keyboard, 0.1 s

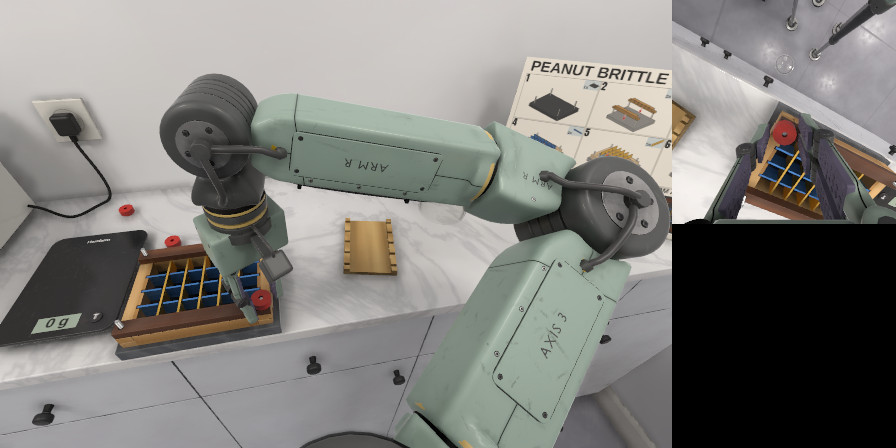R -104 367 253, 0 100 0, -78 0 -63, 35. Base. Head 9 43. Camera 450, 0 68 73, 100 0 0

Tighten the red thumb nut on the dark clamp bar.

> q2 x35
